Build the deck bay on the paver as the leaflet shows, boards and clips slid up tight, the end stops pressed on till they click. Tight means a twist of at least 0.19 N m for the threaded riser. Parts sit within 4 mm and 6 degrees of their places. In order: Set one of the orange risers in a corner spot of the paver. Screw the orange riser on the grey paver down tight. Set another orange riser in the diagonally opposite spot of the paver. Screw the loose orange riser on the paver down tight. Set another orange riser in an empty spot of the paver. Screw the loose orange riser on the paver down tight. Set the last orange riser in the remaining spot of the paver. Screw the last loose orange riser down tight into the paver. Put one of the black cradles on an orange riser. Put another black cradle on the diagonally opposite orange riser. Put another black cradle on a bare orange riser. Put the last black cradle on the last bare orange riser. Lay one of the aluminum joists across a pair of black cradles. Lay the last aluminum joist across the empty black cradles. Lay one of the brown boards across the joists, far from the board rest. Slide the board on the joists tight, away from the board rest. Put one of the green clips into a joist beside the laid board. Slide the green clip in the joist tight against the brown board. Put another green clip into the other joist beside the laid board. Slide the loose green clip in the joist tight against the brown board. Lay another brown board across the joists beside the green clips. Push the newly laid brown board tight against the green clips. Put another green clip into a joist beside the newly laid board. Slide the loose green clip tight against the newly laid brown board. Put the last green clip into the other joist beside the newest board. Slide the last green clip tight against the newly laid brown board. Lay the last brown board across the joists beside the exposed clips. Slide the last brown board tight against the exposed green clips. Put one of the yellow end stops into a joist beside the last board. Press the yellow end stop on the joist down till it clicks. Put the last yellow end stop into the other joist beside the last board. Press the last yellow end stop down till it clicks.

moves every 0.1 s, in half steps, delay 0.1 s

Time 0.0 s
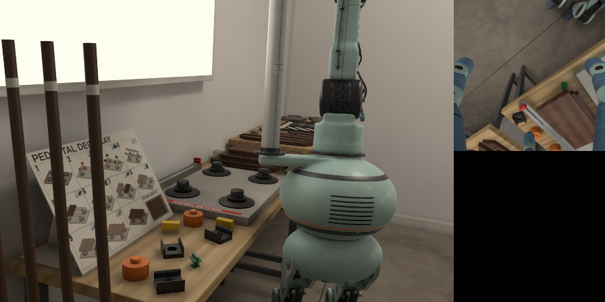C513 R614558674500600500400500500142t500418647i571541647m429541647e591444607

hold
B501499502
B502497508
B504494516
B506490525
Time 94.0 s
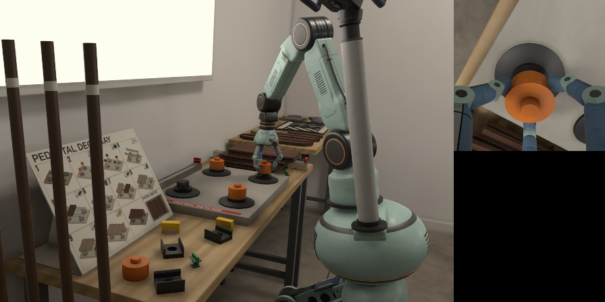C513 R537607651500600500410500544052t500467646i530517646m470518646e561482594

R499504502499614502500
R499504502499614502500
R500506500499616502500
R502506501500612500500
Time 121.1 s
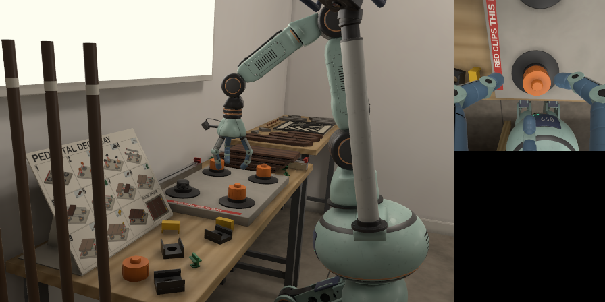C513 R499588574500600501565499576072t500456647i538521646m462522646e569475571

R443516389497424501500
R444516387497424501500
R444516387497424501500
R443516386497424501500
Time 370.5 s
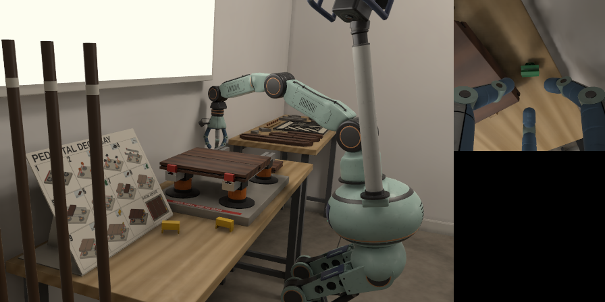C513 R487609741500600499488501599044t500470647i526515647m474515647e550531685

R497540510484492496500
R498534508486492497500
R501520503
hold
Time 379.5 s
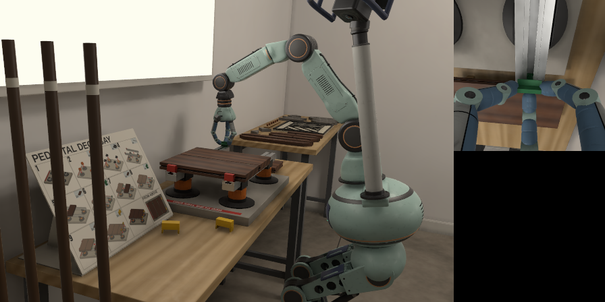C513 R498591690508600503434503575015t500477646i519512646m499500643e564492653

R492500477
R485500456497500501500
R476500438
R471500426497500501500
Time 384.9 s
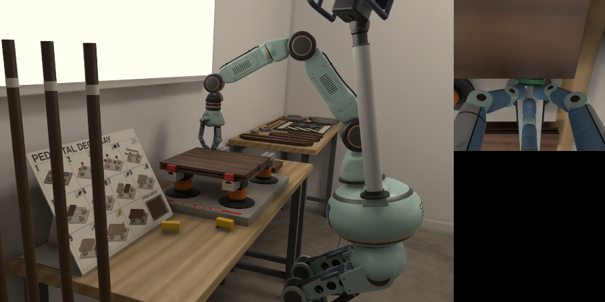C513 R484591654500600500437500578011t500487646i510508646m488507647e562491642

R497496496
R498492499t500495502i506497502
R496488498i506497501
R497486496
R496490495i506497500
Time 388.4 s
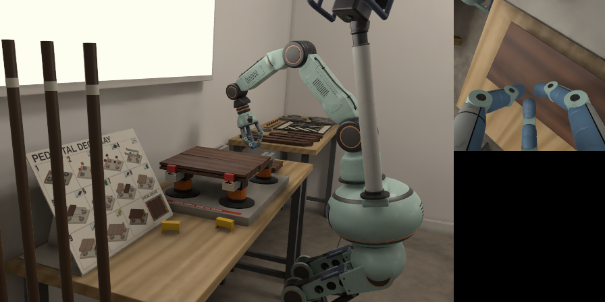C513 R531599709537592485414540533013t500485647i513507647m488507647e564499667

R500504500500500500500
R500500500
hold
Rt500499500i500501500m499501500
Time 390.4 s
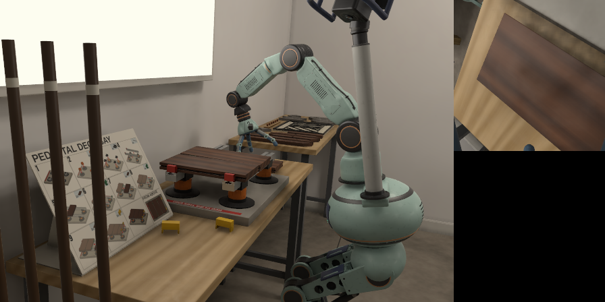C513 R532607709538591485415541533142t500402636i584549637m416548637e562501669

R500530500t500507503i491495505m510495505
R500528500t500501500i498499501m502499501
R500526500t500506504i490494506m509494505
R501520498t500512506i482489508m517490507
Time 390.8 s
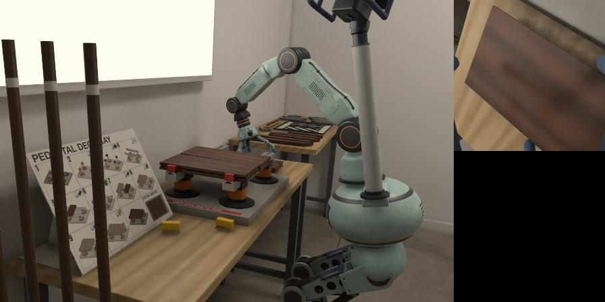C513 R532614709538591485415540533142t500406638i579546640m421546640e560504671

Rt500518507i475485509m525486509
Rt500494497i508505495m492505495
Ri511509494m489509494
R502500501i512511492m488511492
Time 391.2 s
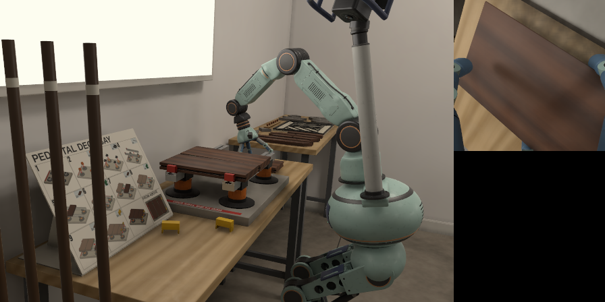C513 R532615709538591485415540533142t500409640i580545640m420545640e560504671

Ri506505496m494505496
Ri500501500m500501500
Ri497499502m502499502
R499500502
Ri498499501m502499501
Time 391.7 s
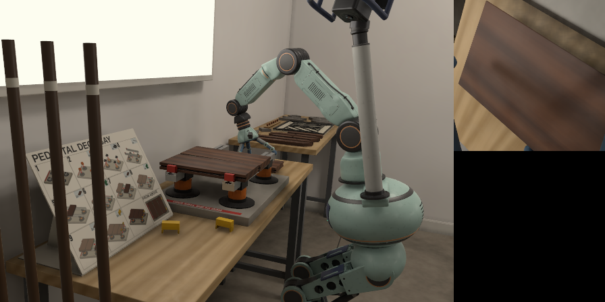C513 R532615709538591485415540533142t500404638i584549637m416549637e560505671

hold
hold
Rt500506504i493496505m507496505
Rt500511508i489493508m510494508
Rt500511507m510494507
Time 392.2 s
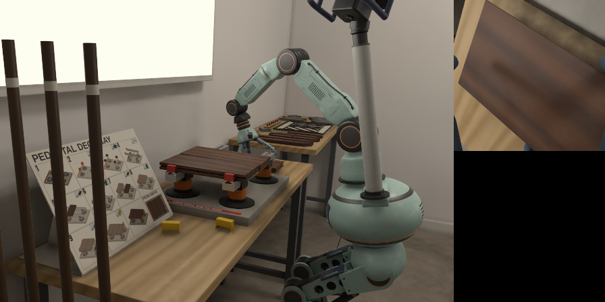C513 R532615709538591485415540533142t500409641i579546641m422546641e560505671

Rt500510505i501500499m510494505
Rt500509502m500500499
Rm499501499
Rt500504501
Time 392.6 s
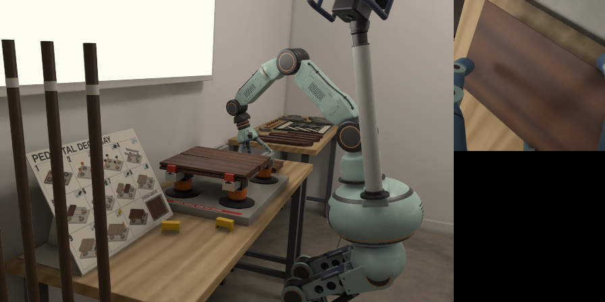C513 R532615709538591485415540533142t500422646i581546640m423544642e560505671

Rt500502500i500501500
Rt500502500
Rt500503500
hold
Rt500501500
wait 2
Rt500497500i499499501
Rt500499501i487492506m513493505
Rt500514504i470483510m531483509
Rt500530505i452473509m548473507
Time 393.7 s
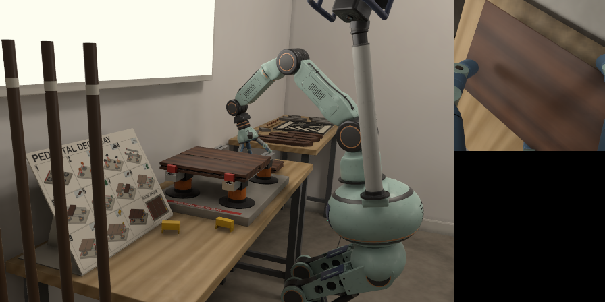C513 R532615709538592485415540533142t500427648i577542642m426541644e560505671

Rt500531503i450473507m550473505
Ri450478505m550478503
Rm551484502
Ri450486504m551486502
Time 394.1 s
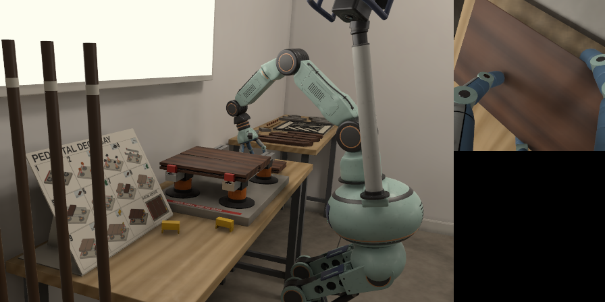C513 R532615709538591485415541533117t500457651i575528644m428526646e559505672

R500494500
hold
hold
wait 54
R500470500
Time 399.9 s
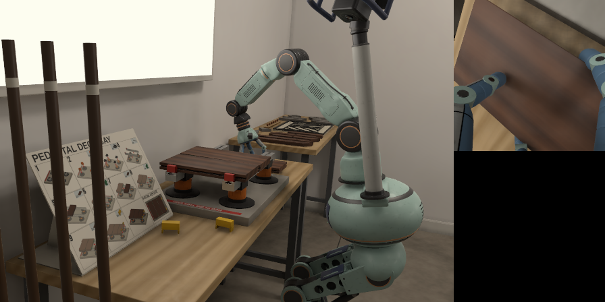C513 R532615709538591485415541533116t500458651i575528645m427525646e559505672

R499442497
R498414495
R497394489
R492376480
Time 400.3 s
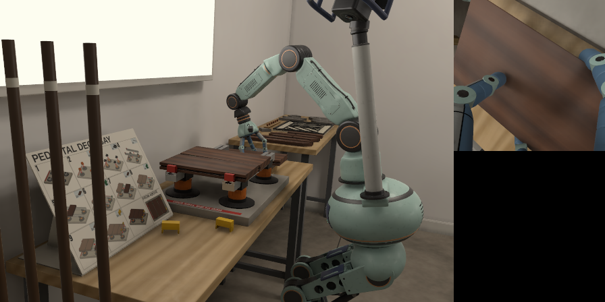C513 R532602708538591485415541533116t500458651i575528645m427525646e564498667

R491388466
R486404445
R481420429
R472430411
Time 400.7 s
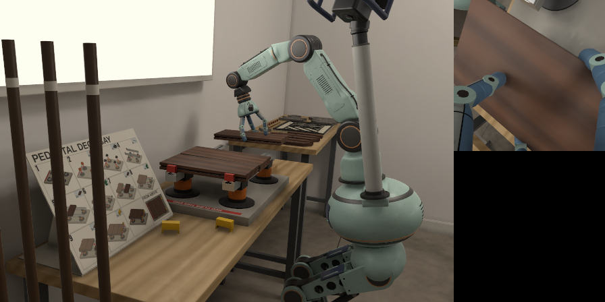C513 R530580699538591486415541533116t500458651i574527645m427524646e571489657

R469456400
R471492396
R473506397497498501500
R476496417
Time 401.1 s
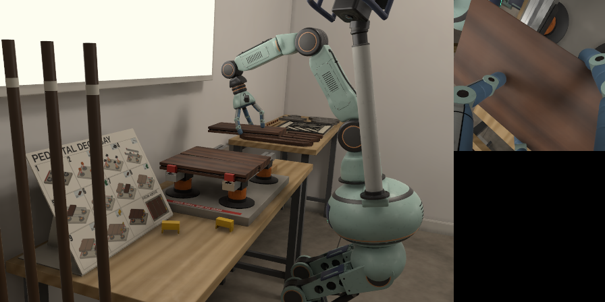C513 R524575677538591486415541533116t500458651i574527645m427524646e572486648

R482504436
R487514452
R488516462
R492518477
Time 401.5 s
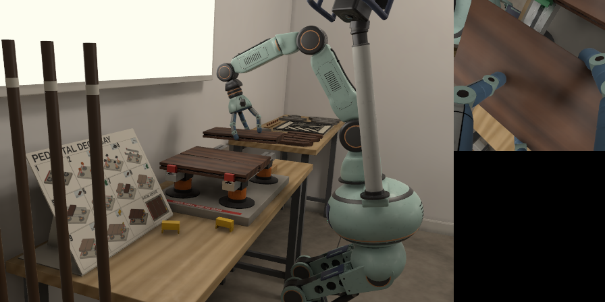C513 R520577664538591486415541532116t500458651i575527645m427524646e571486645

R497522489
R499514497
hold
hold
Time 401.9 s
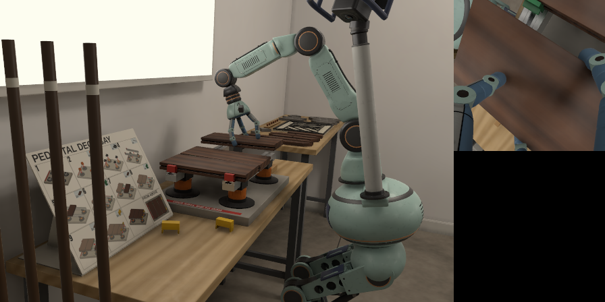C513 R519582661538591485415541532116t500458651i575527645m427524646e570487646

hold
hold
hold
hold
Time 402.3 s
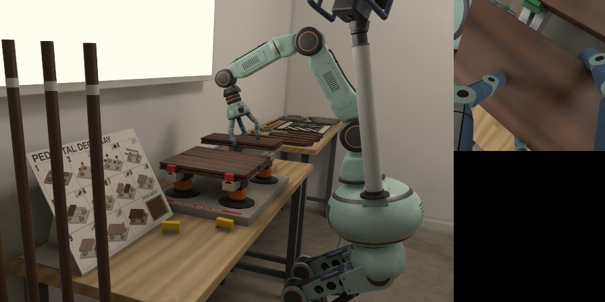C513 R519582661538591485415541532116t500458651i575527645m427524646e570486646

hold
hold
hold
hold
hold
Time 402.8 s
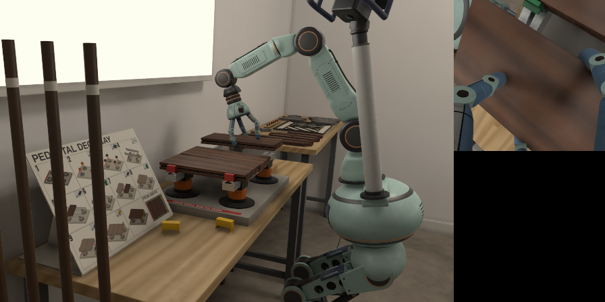C513 R519582661538591485415541532116t500458651i575527645m427524646e570486646

hold
hold
hold
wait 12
R503510499
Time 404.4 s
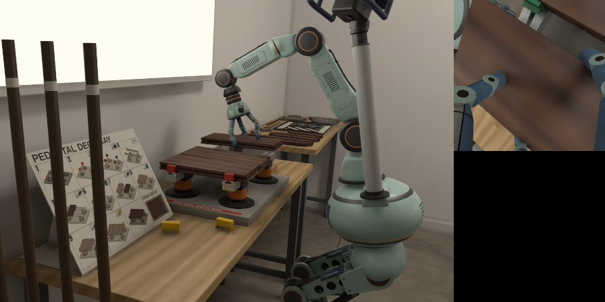C513 R519582661538591485415541532116t500458651i575527645m427524646e570486646

R504524497501500503500
R502524496502500505500
R501516498
R503512499
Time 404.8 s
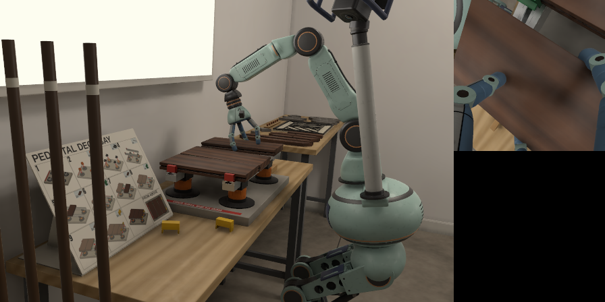C513 R520587661537592486414540532116t500458651i575527645m427524646e569487646

R500512500
R500510500
R500510500
hold
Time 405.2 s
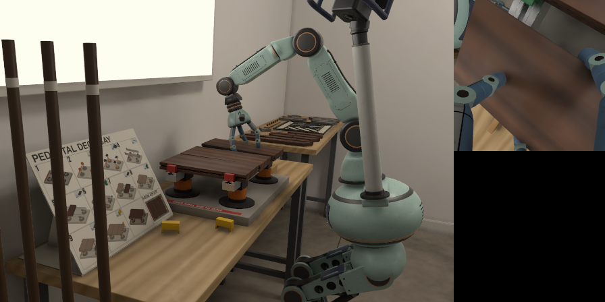C513 R520590661536592486414538532115t500458651i574526645m427522646e568487646

hold
hold
Rt500499501i452487504m550489503
Rt500494501i457489505m545492504
R503506499t500475498i477502505m523504505
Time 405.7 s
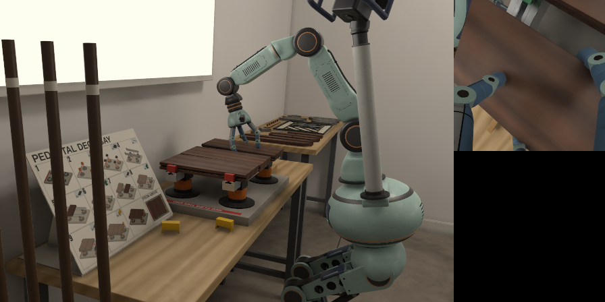C513 R520590661535593487413538532116t500456652i574525645m427521646e569487646

R503506499t500458491i500516499m499519498
Rt500458488i508520494m490524493
Rt500471489i510520492m488525491
Rt500485493i509515492m490518491
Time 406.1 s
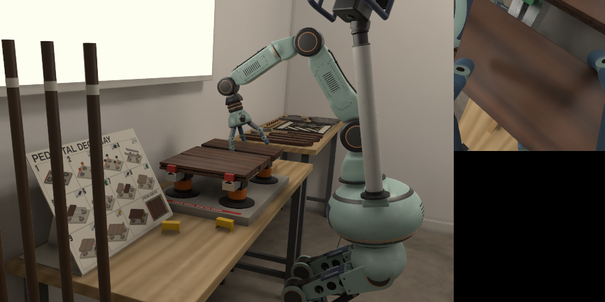C513 R520590661536592486413538532142t500410641i581542640m419542641e569487646

Ri506511494m495512494
Rt500498499i499503500m501502500
Ri497498502m503498502
Rm503496503
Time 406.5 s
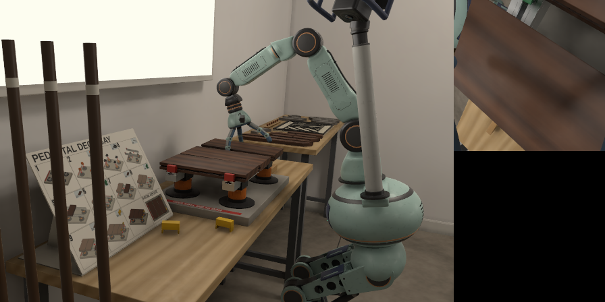C513 R520591661536592486414539532142t500404638i584550637m416550637e568488646

Rt500501500m502497502
Ri499499501
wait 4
R501500498
hold
hold
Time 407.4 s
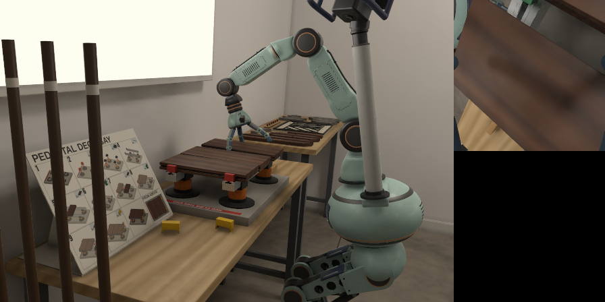C513 R520591660536592486414539532142t500405638i583548638m417548638e568488646

hold
R506492497494500503500
R514484496487502507500
R518480496485502508500m501499500
R518480496485500508500m501500500
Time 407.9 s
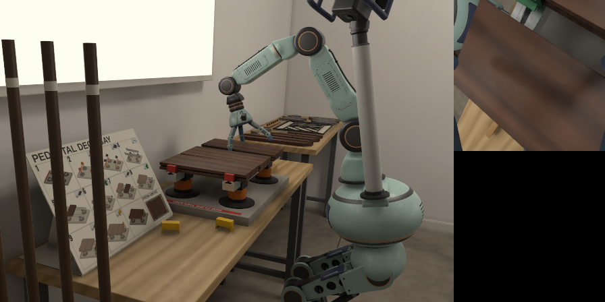C513 R522588660533592480413538531142t500405638i583548638m417548639e572485646

R514484496487500507500
R509488491491500504500
R503492486495500502500
R496496482
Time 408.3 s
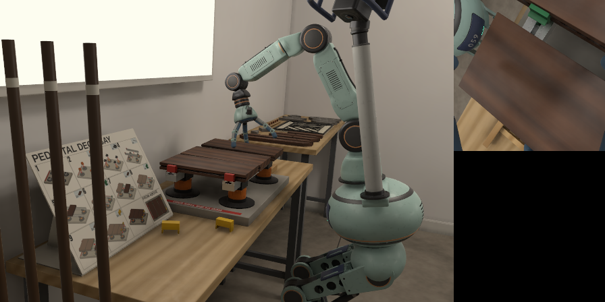C513 R524585658529592472411536527142t500405638i583548638m418548638e576483646

R492500480
R491500479m503499502
hold
Rm504499503
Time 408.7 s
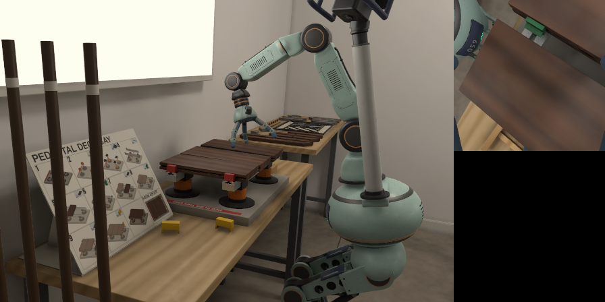C513 R523585654529591472411537528142t500405638i583548638m415548637e575483645

Rm505499503
Rm505498503
R499500497m506498503
R497500494
R496500491
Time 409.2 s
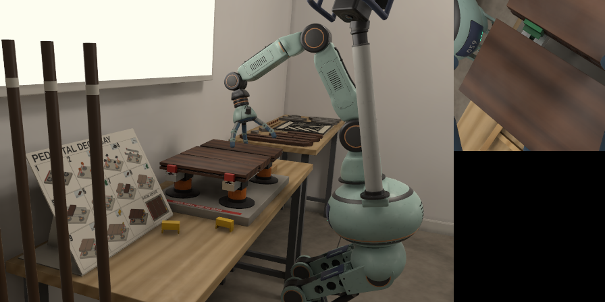C513 R523585654529592472411537528142t500405638i583548638m416548638e575483645

R494500490m505499503
R494500490m505499503
R494500490
R493500492m506499503
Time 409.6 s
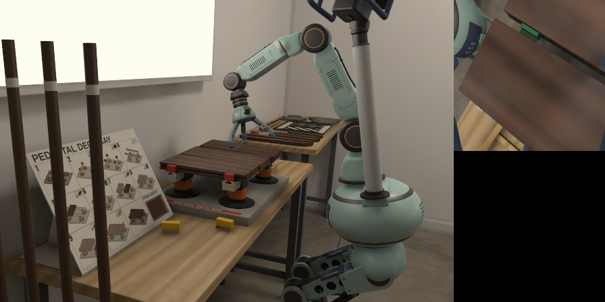C513 R522585652529592472411537528142t500405638i583548638m417547638e575484644

hold
R497500496
hold
Rm507501503
R499500497
R504500502499498502500m508501503
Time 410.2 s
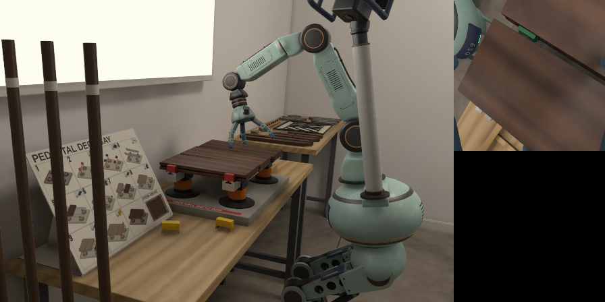C513 R521585652529592472411537528142t500405638i583548638m417546638e574484644

R511502506501500507500
R521506500507502517500
R530510491511502526500
R529510488512504529500m502499501
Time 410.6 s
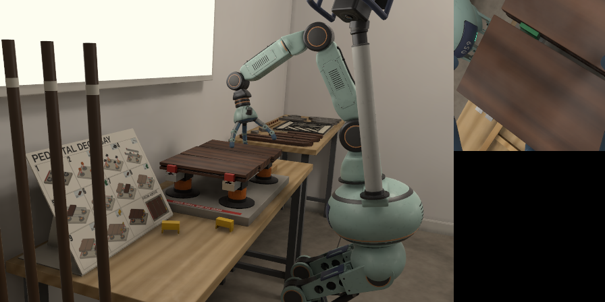C513 R524586652520595474409527530142t500405638i583548638m421549640e583479642

R522510489511504526500
R514510491510504523500m501499501
R510510494508504523500m500498501
R509510496507504522500m499498501
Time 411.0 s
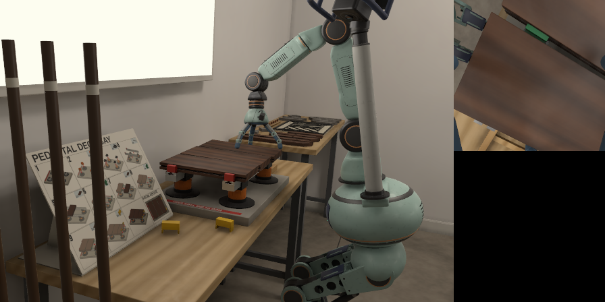C513 R528589650500598482406506535142t500405638i582548638m421549640e595475637

R506510497508504520500
R500506500504502514500m498499499
R492502503502500505500m498500498
R489500503
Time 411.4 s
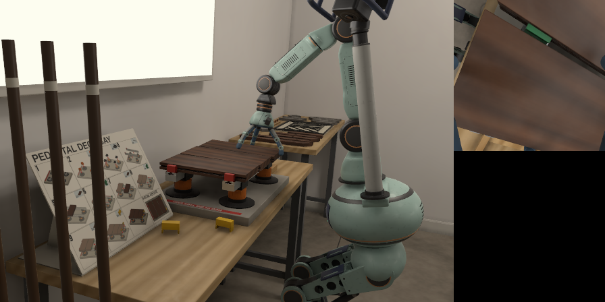C513 R528590650487598486407493536142t500405638i582548638m420547640e600474636

R492500503
R494500503
R496500503
Rt500502502
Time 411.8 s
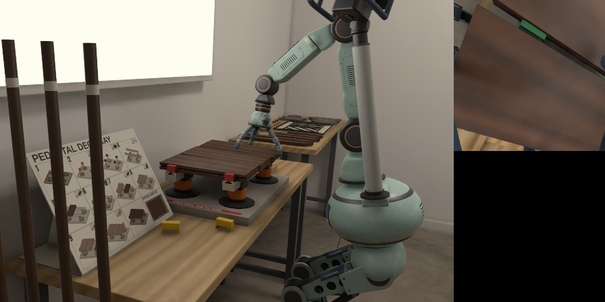C513 R527590650488598486407493536142t500403637i582548638m418547638e599474636

Rt500503502
Rt500504503
R497500501
R495500502t500505503
R494500499
R496500495t500506503
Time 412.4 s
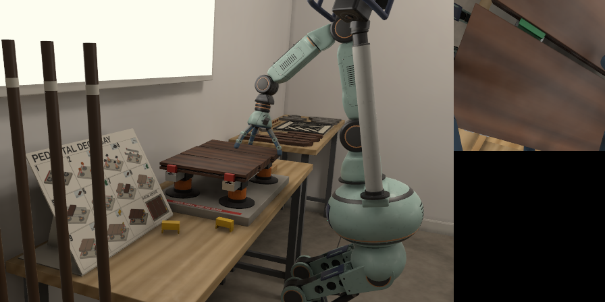C513 R526590650488598486407493536142t500403638i582548638m418547638e598474636

R498500495t500506503
R497500492t500506503
R497500494t500506503
R497500494
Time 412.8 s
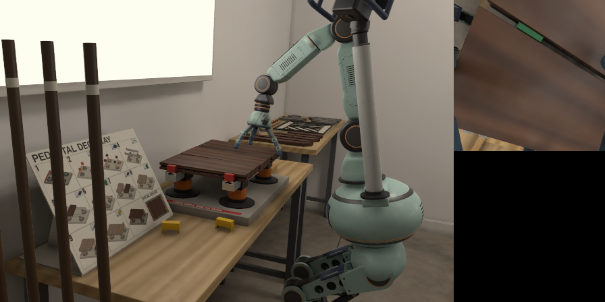C513 R526590649488598486407493536142t500405639i582548638m418547638e599474636

hold
R497502496m501500501
Rt500504502m502500502
hold
R498500499
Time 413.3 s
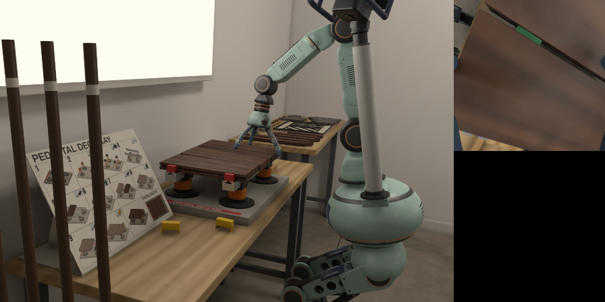C513 R526590648488598486407493536142t500406639i582548638m415548637e599474636

R504496505502502501500m504500503
R509490509504502497500
R508476506510500494500
R502462501516500491500t500501500m500499499
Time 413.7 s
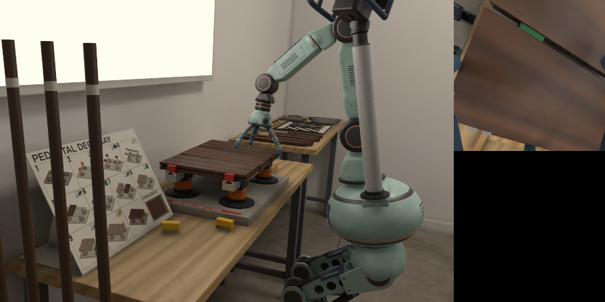C513 R527587650489599490407494536142t500409640i582548638m419548640e601474635

R500458500517500489500t500498499
R500462500515500488500t500496498
R500478500
R500494500504500497500
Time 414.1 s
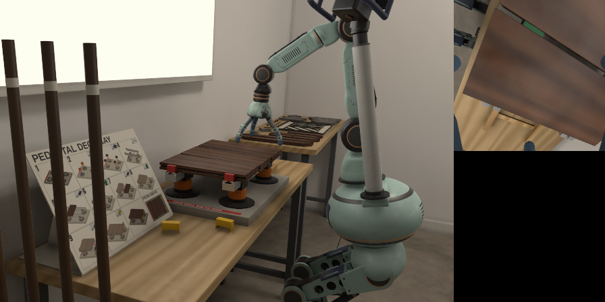C513 R527580650496600501407496536142t500406639i582548638m418547639e604473635

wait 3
Rt500502501i498499501m501499501
Rt500506504i495497504m505497504
Rt500510507i491495507m508495507
Rt500510507i490494507m509495507
